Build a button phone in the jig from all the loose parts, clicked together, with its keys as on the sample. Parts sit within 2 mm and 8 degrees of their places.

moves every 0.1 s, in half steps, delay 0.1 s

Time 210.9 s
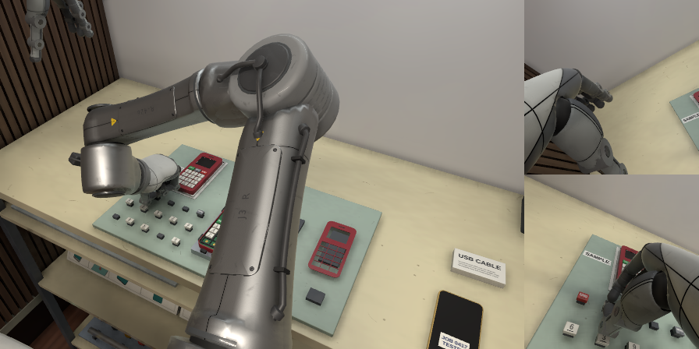C540 R448648411487597520553490584000t518541622i519561624m507547575r489544566e509559356 L414577431500600500472500404104t509510633i525388635m507387635r489387631e336580391

R508472492e507480489
R514466483
R520476474t500503499m500500499r500501499
R527494469
R533500464498500502500
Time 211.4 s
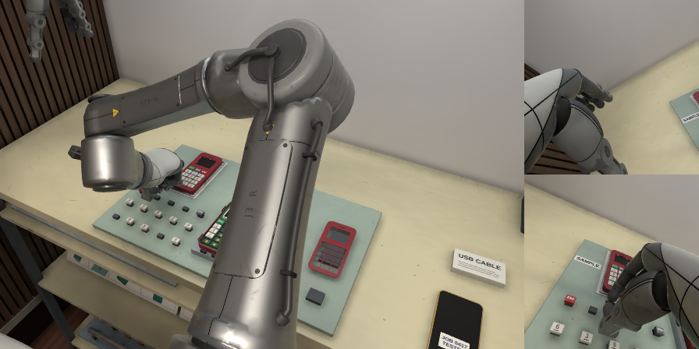C540 R451642407487597520553490584000t518541622i519561624m507547575r489544566e512553352 L414577431500600500472500404104t509510633i525388635m507387635r489387631e336579391

R538500457
R544500453498500502500
R545498449
R547494447498500502500
R545494447498500502500
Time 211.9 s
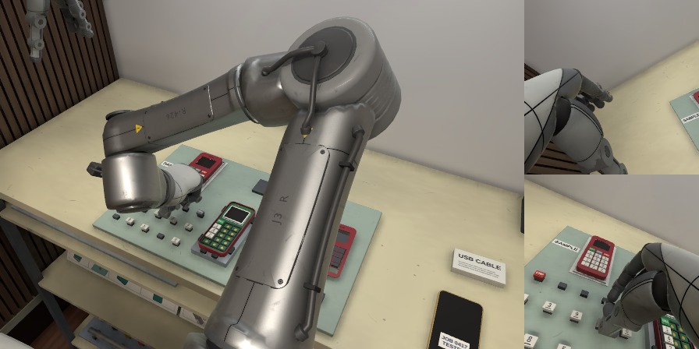C540 R463642396485597519553491584000t518541622i519561624m507547575r489545566e523550347 L414577431500600500472500404104t509510633i525388635m507387635r489387631e336580391

R545498447498500502500
R543500446498500502500e540490468
R541500448498500502500
R537500453
R534502460
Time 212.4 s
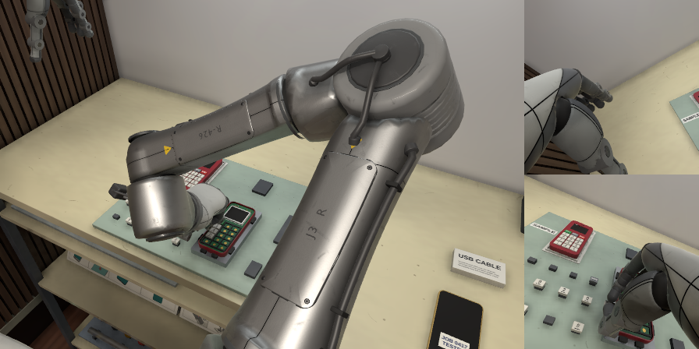C540 R474642382483597518553494585000t518541622i519561624m507547575r489545566e535547338 L414577431500600500472500404104t509510633i525388635m507387635r489387631e336580391

R527502469498500502500
R517502481
R506504493498500500500
R500502498
hold
